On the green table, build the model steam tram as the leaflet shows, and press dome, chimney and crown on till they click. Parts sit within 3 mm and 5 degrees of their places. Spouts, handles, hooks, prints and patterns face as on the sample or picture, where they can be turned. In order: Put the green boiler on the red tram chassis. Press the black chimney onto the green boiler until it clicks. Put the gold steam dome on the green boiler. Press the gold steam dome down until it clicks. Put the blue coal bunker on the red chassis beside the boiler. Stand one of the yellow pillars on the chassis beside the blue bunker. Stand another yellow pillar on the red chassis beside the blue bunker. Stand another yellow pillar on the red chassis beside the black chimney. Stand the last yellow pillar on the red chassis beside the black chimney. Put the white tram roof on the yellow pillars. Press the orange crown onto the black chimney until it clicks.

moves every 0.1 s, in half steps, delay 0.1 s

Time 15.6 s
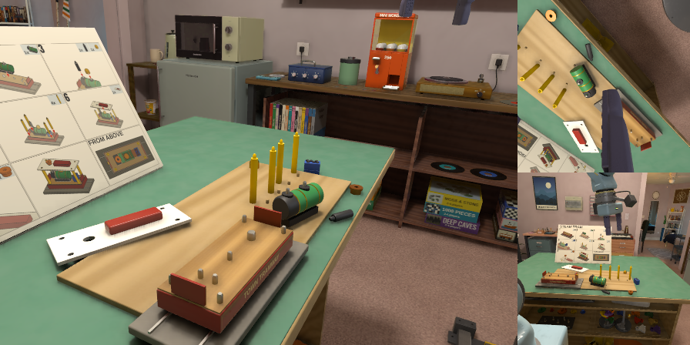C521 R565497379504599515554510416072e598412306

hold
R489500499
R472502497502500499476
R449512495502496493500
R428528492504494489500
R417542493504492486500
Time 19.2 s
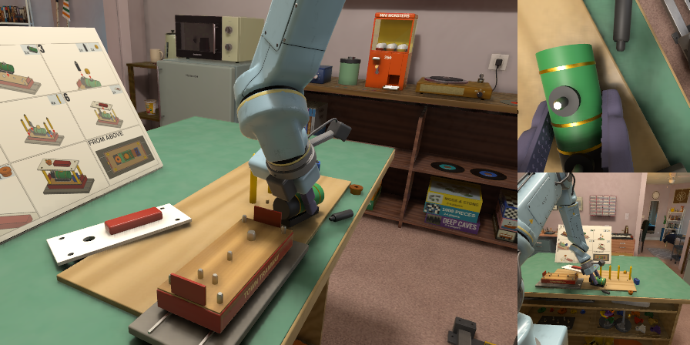C521 R526566385536586535572498431036e535449341

hold
hold
R500500500500500500490
hold
hold
hold
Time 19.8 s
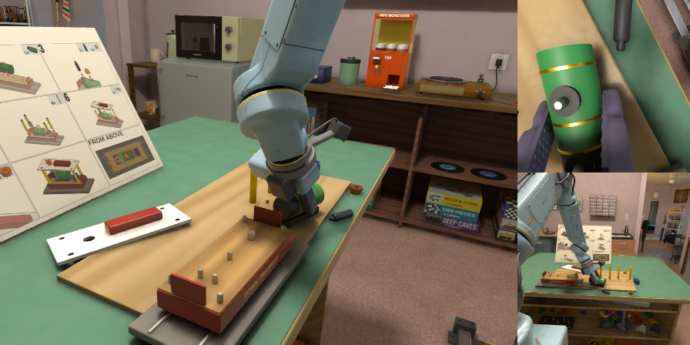C521 R526566385536586535572498431036e535449341

hold
R500482500500504500500
R499464498500510500500
R495458491501526502500
R493462482500542500500
R491468479500552500500
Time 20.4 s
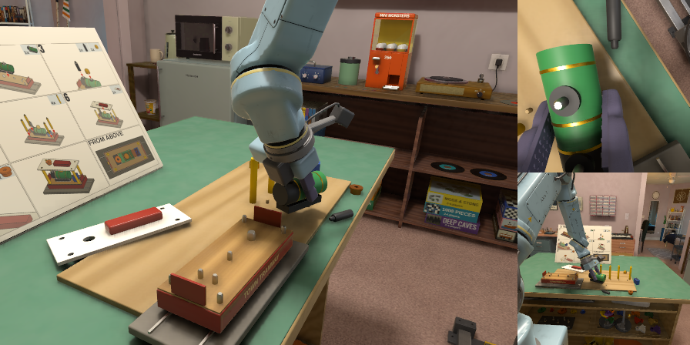C521 R525559383540586530562499421036e537446341

R491476479500556500500
R487482477499558498500
R485482476499560498500
R485482476500558500500
R485484476500556500500
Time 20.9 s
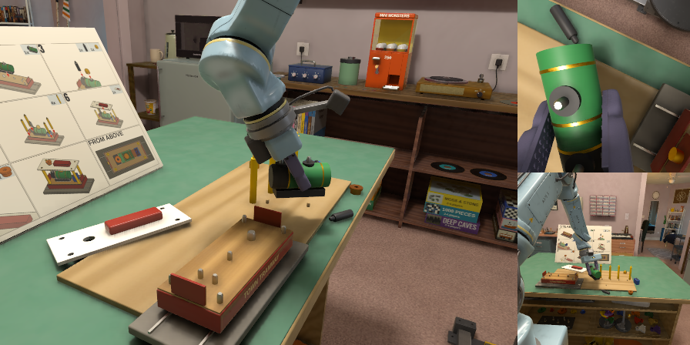C521 R521552376551586503507500400036e538446342

R484486474500558500500
R483488473500558500500
R481488471500558500500
R481488474499556498500
R481488474499556498500
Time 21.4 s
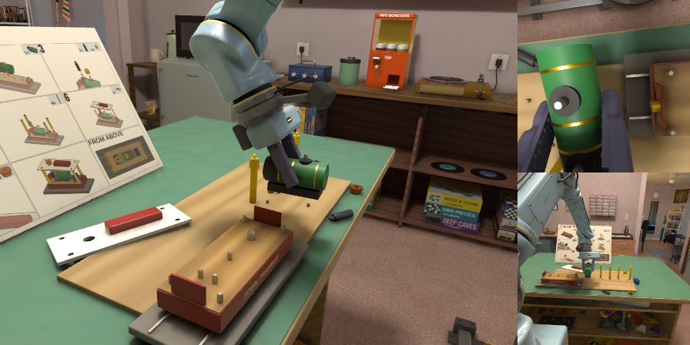C521 R517549370546586479459500409036e538447343

R478490474500558500500
R478490474500558500500
R478490474500558500500
R478492474500556500500
R477492475501556502500
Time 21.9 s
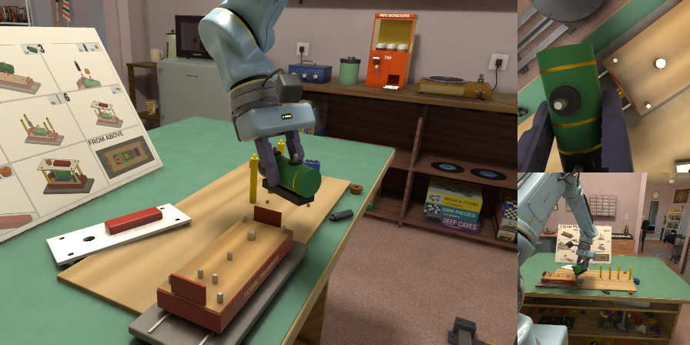C521 R511547363530586459418501443036e539446344

R477492475498558501500
R477492475498558501500
R478494477500558500500
R475494476500556500500
R475496476500556500500
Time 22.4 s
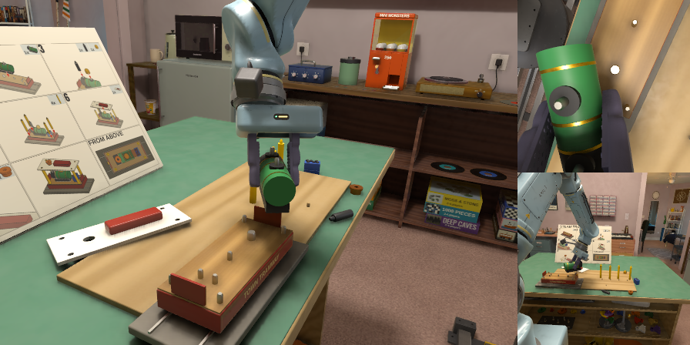C521 R505545356503586450400501495036e541442341

R477496478500556500500
R473496473500554500500
R471500472500548500500
R477508475500530500500
R486516483500514500500
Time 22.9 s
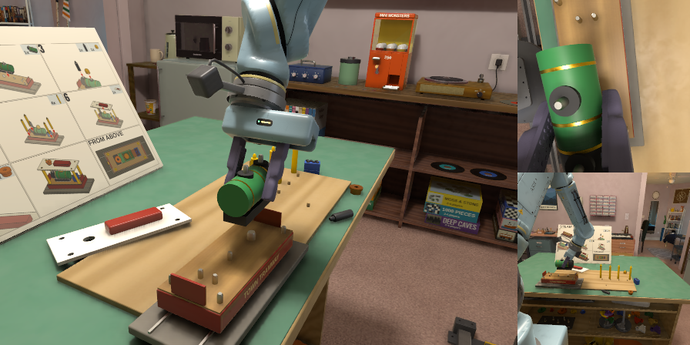C521 R497545349480587454409501542036e542438334

R492512491
hold
hold
R501500502
R501502502
R501512502
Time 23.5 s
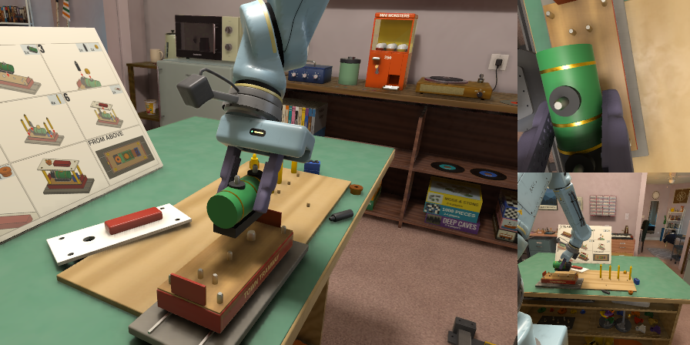C521 R496547347478587455411501545036e541438333

R500522500
R500526500
R501526502503500500500
R501522502
R500514500500500500500
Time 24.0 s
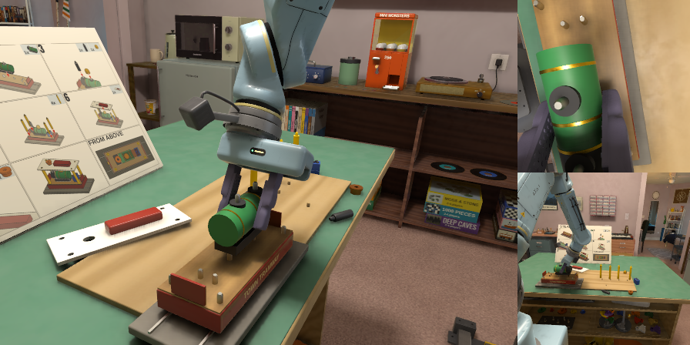C521 R496553347478587456411500545036e538442335

R500512500
R498512501
R500512500
R500512500
hold
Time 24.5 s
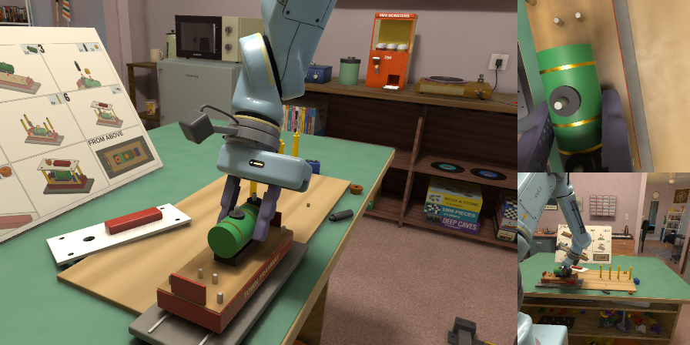C521 R496556347478587456411501545036e537444336

hold
R500504500500500500510
R498502501500500500509
hold
R499496498
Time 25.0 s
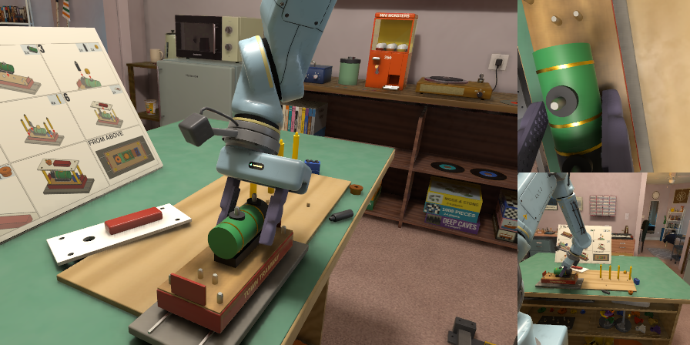C521 R496556348478587456411501545045e537444336

hold
hold
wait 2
R499484506
R499468511
R502456512
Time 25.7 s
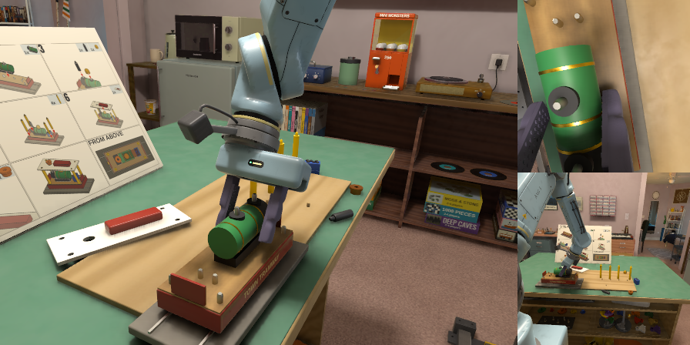C521 R496554348478587456411501545045e539442335

R507454512502500499500
R518458524506502498500
R529472538509506495479
R537490545518510490500
R542504548525514487500
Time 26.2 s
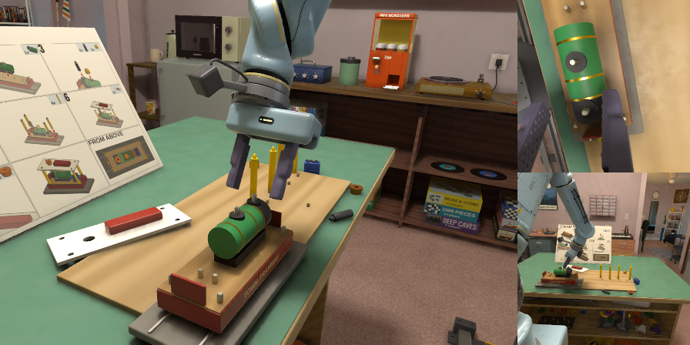C521 R500544354479589459412501547043e544437333

R541510547527516483500
R541512549529518481500
R541512547527518480500
R543512545527516480500
R541514547526516478500
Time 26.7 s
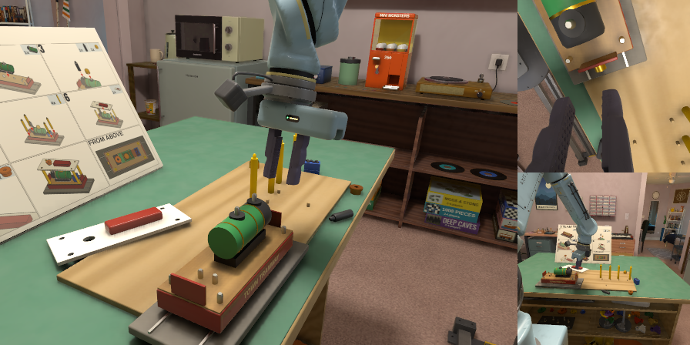C521 R511546366490598485420501559024e543435327

R541514544528518477500
R541516544526518476500
R543518542525516477500
R540518542524516475500
R542518541524516475500
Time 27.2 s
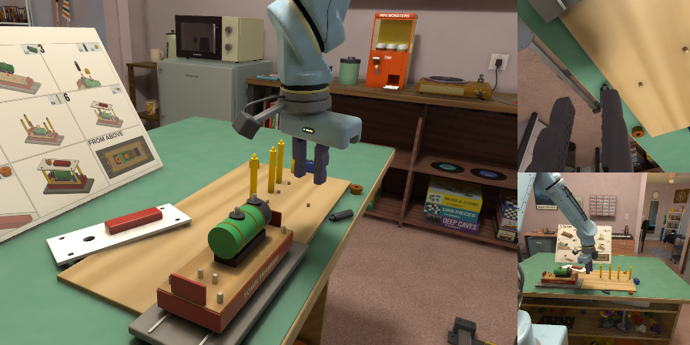C521 R524550380513599511431501572024e530443318

R540522539522516474500
R542526538522518474500
R541532537520516473500
R536536535516514476500
R530538527513510484500
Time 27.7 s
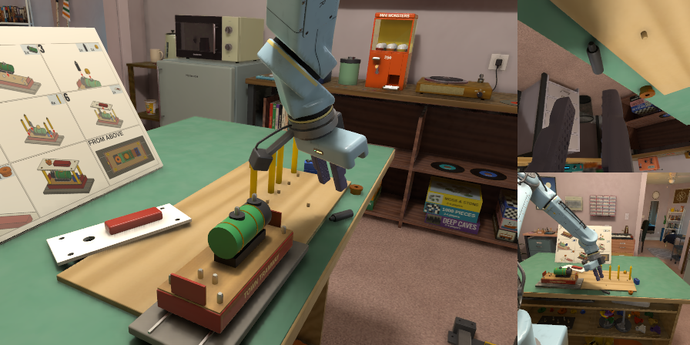C521 R535557390538589526443501582024e515462315

R520534515506506492500
R511520507
hold
hold
hold
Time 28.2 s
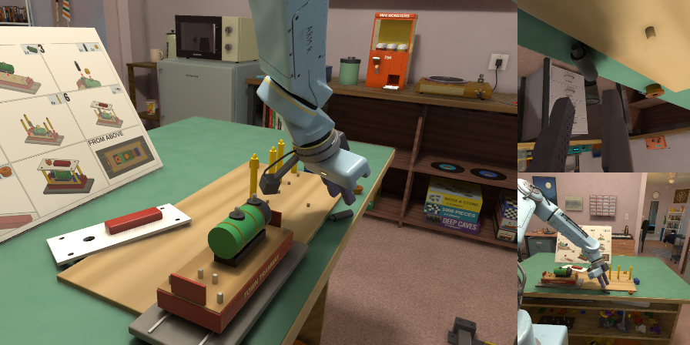C521 R538563393544585528446500584024e512468316

R503514500
R506528501
R507534502
R507530502
R507524499
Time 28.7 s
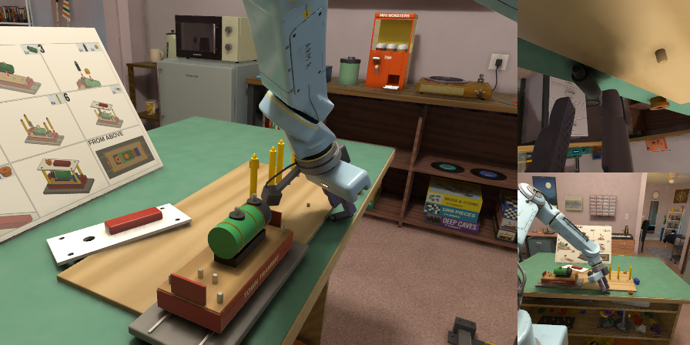C521 R540569394544585528446500584024e511471319

R507516496
R505508496
hold
R500500500
R500498500500502500483
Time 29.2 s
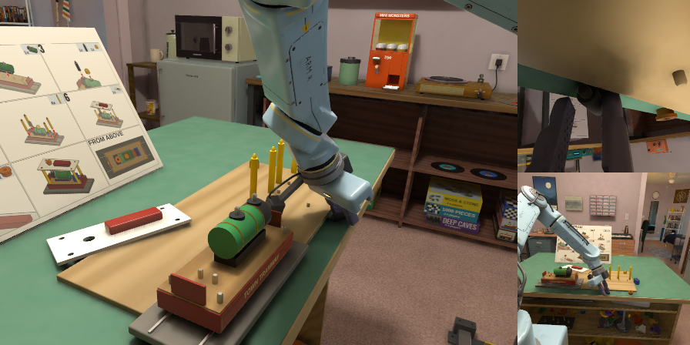C521 R541571393544585528446500584024e510472320

hold
hold
hold
hold
hold
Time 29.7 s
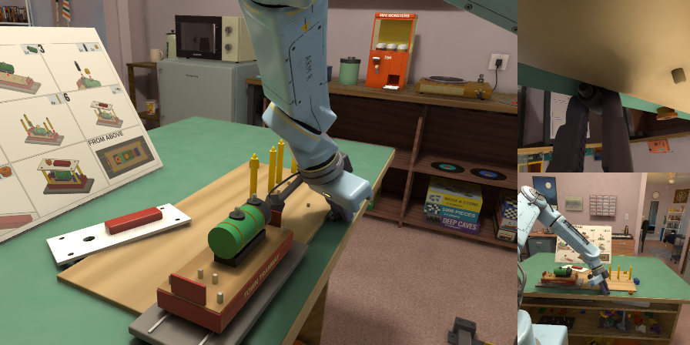C521 R541571393545585527447500585012e510473319

hold
hold
R500482500498500501500
R497462497497500505500
R492452491491502515500
R484452484485504526500
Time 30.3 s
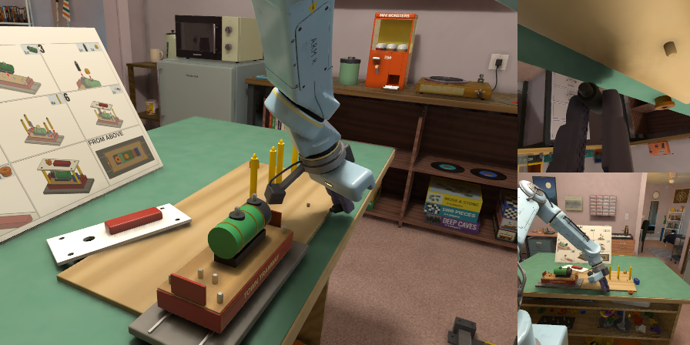C521 R540566392542587526447500585012e512469319

R481458480481506531500
R478464477480506532500
R477470475480506532500
R474472475481506534500
R471472472481506534500
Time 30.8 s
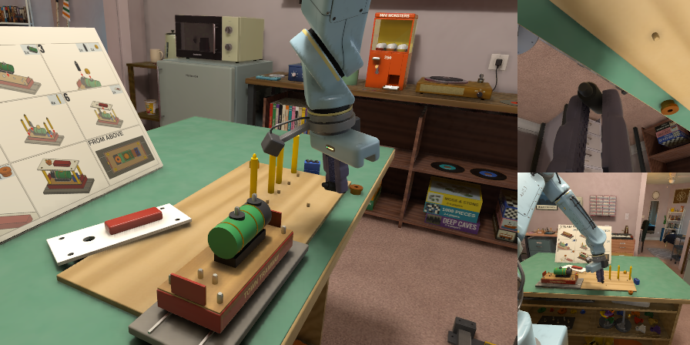C521 R535556386516598508452500588012e529447326

R470474470481506534500
R470476470481506534500
R472478469483506532500
R470480467484506534500
R469480469484506534500
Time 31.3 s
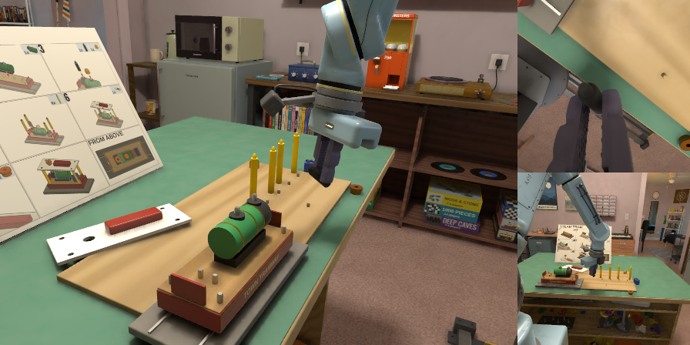C521 R526549377481598491458500591012e548434335

R469480469482506535500
R469480469484506534500
R469482469485506536500
R468482467485506536500
R468484467485506536500
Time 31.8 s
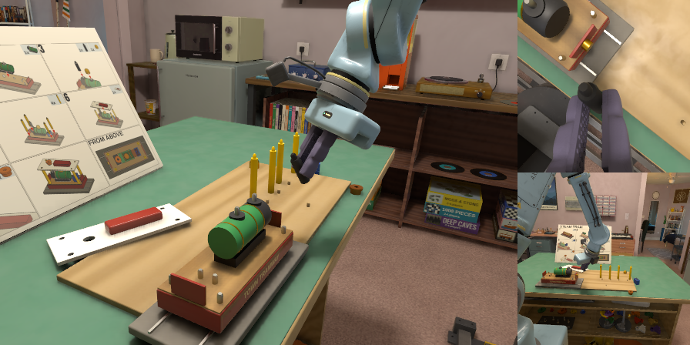C521 R518545369453586481462501593012e557431339

R469484466485506536500
R469486469485506536500
R468484467487506537500
R465486461488506536500
R464490460491506530500
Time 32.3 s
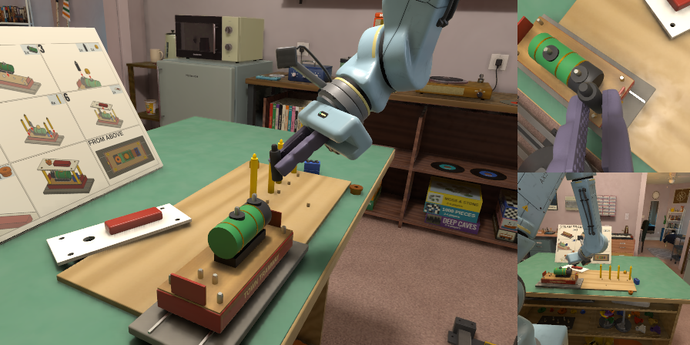C521 R508540359424560474469501595012e561433347

R469502466492504519500
R481514477496500508500
R491512489
hold
hold
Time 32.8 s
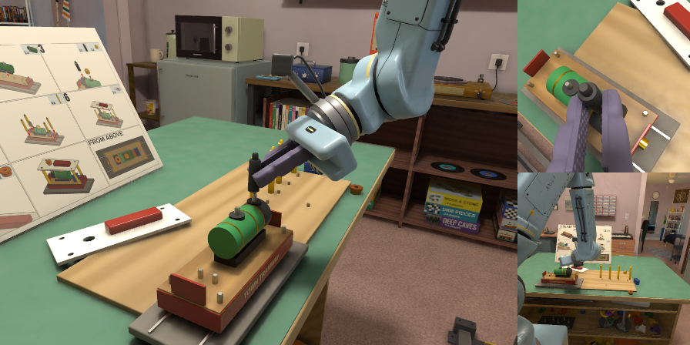C521 R503541354419552474470501595012e558436349

hold
R502502499
R502504499
R500506500
R500506500
R500506500
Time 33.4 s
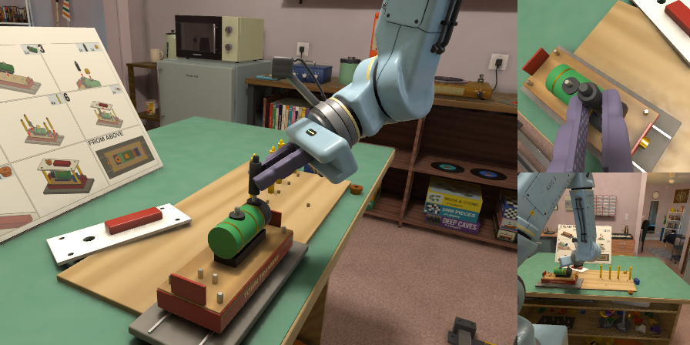C521 R503542354419553474470501595012e557436349

R500506500
R500510500
R500512500
hold
hold
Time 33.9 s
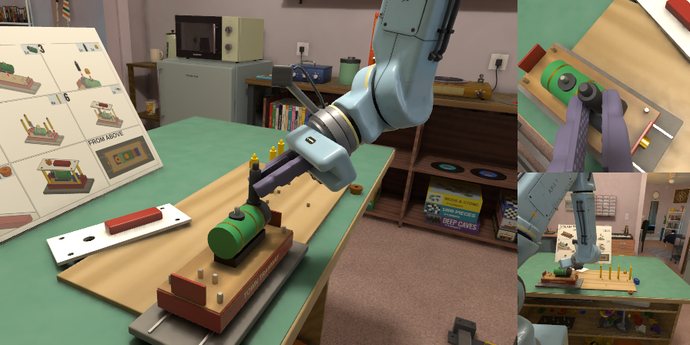C521 R503544354419552474470501595012e556438351

R500506500
R500510500
R500514500
R500518500500500497500
R499520498
R499524498
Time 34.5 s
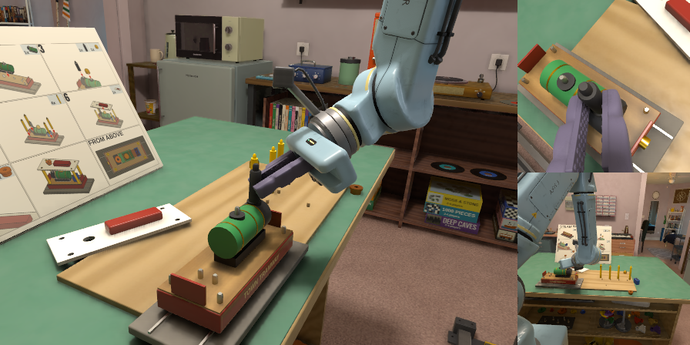C521 R503545354418551474470501595012e556439352

hold
hold
hold
R499512498
R499506498
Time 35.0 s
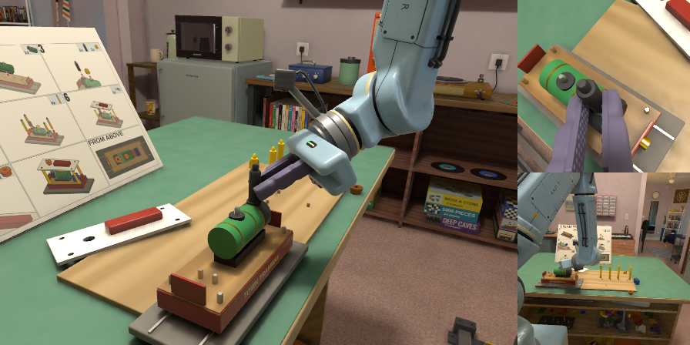C521 R503545354418551473470501595012e556440353

R499498498
R499492498
hold
hold
hold
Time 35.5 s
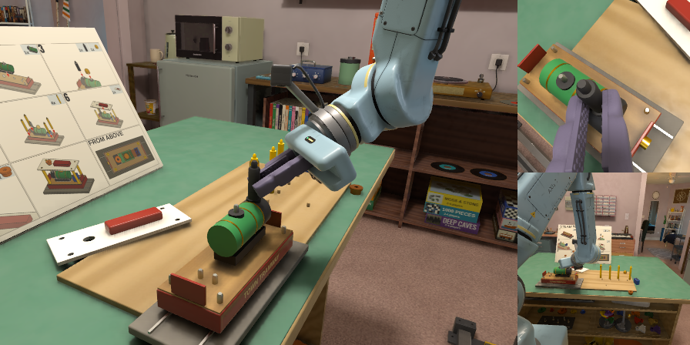C521 R503544354419553474470501595012e556438350

hold
R500504500
R500510500500500500510
R500506500500500500508
hold
R497500500
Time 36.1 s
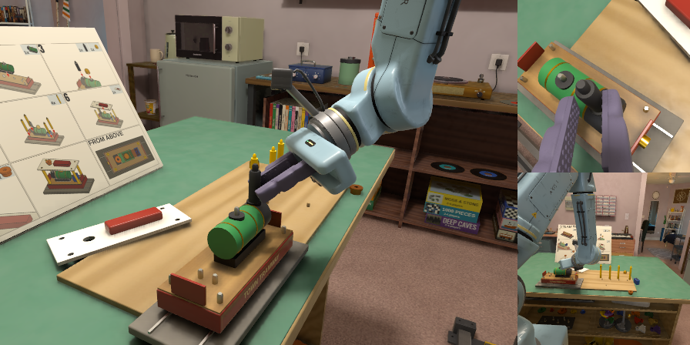C521 R503545354419553474470501595020e556439351

hold
hold
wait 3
R507486505
R513470510
R520460509
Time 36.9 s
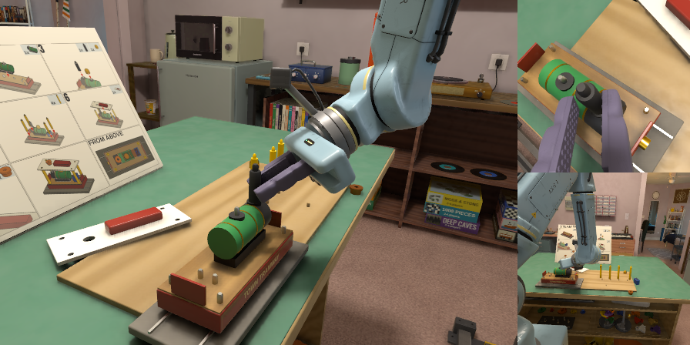C521 R503544354419553474470501595020e556438351

R519458510
R515464524
R510474544500500497511
R505490571502500493500
R501504592504500486500
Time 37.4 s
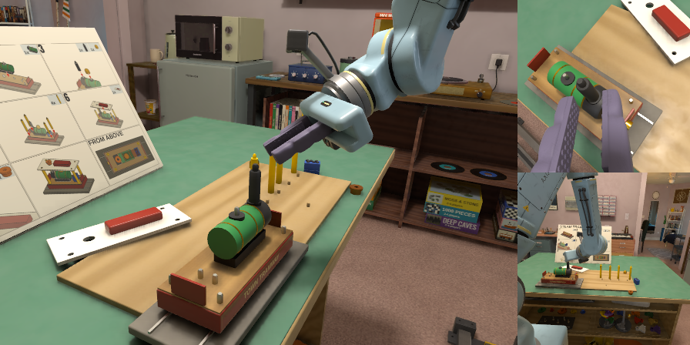C521 R507534360420554474470501595021e564431347

R497512603506500482500
R496514605508500481500
R496516605506500479500
R496518602506500479500
R496518602508500481500
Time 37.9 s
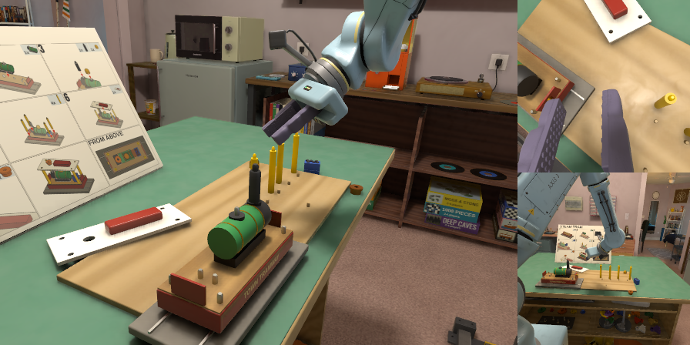C521 R507537387429567476470501595031e561437354

R495520600508500481500
R493522602508500478500
R493526602508500478500
R493528602508500481500
R493532599508500481500
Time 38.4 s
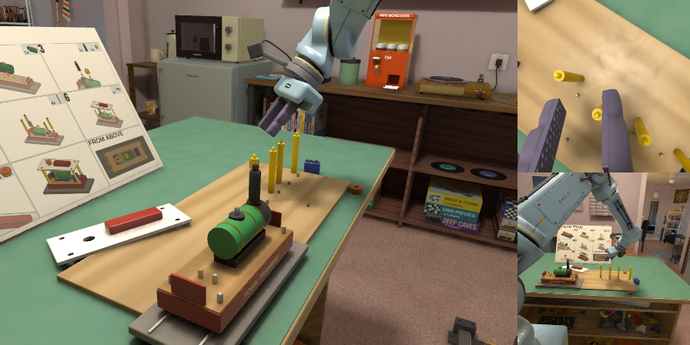C521 R506544418446582481469501595031e552455366

R492536597508500481500
R490542594508500481500
R489550584506500485500
R488556570504500489500
R490550545503500495500
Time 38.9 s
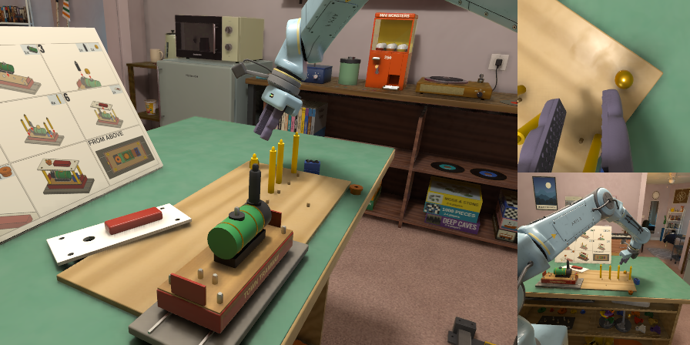C521 R504555443461591486469501595031e547481379

R492538522
R495520507
hold
hold
hold
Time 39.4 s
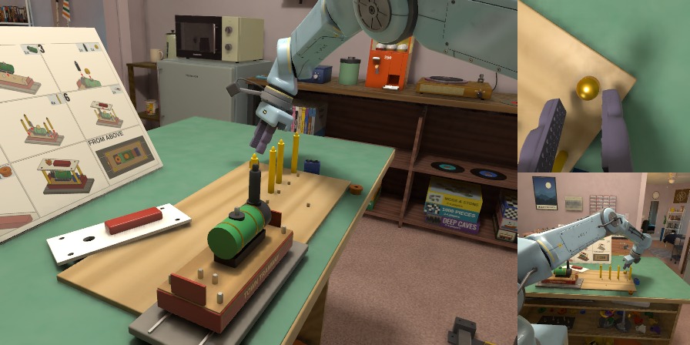C521 R502562448462592487469501595031e547488382

R497514497
R496528495
R496534495
R498530494
R498522491
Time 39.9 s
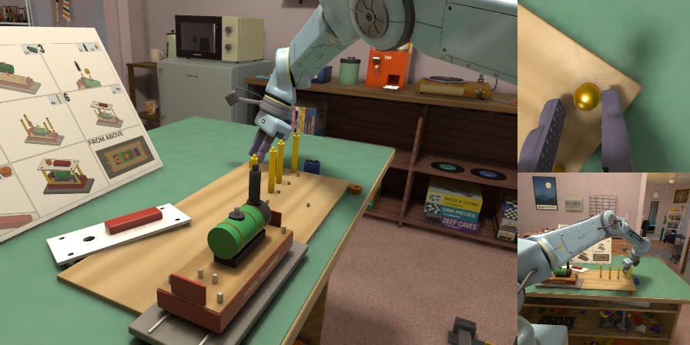C521 R502567447462592487469501595031e546490382

R499516493
R499508496
hold
hold
R500500500500500500480
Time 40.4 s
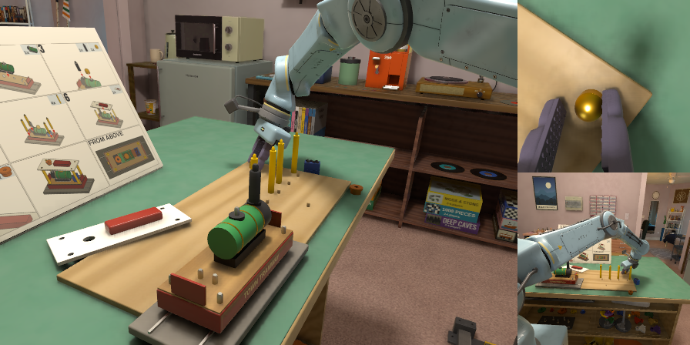C521 R501570445462592487469501595031e546491381

hold
hold
hold
hold
hold
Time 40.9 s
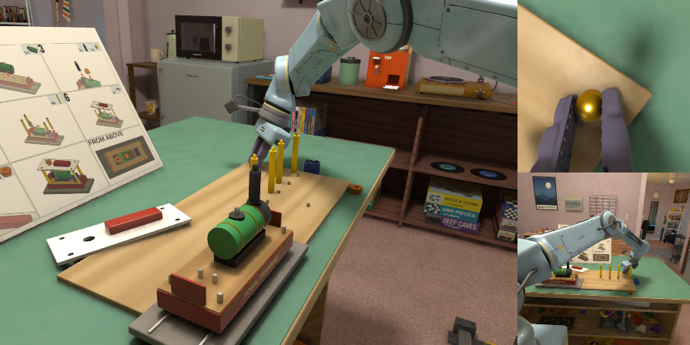C521 R501570445462592487469501595020e546491381

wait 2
R500482500
R500460500
R501434494
R500418487
R498406476
